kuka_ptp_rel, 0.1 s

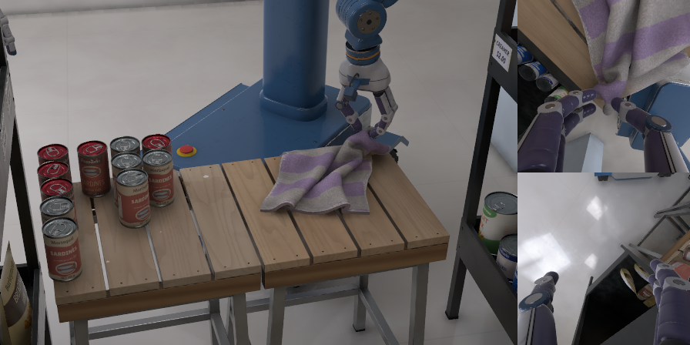R joints 115 0 63 0 -51 -90, 659 -225 682, 0 0 -100, 0 100 0, 126, tips 0 -75 146, 12 74 147, -12 74 147. L joints 131 65 116 -95 -45 135, 331 429 562, -15 6 -99, 10 -99 -7, 20, tips 0 19 145, 12 -18 146, -12 -18 147. Torso joints 530. Camera 1600 1037 1358, -70 -47 -54, -56 83 1

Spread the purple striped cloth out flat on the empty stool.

R: PTP_REL {A1 -0.14, A2 0.03, A3 -0.19, A4 0.01, A5 -0.09, A6 -0.03}
L: PTP_REL {A1 -0.83, A2 -2.91, A3 -3.43, A4 5.55, A5 3.41, A6 -3.06}
L: GRIP(0.0)
L: SET_thumb({thumb_x 0.0, thumb_y -13.2, thumb_z -7.4})
L: SET_index({index_x 0.0, index_y 9.9, index_z -5.2})
L: SET_middle({middle_x 0.0, middle_y 10.8, middle_z -5.2})
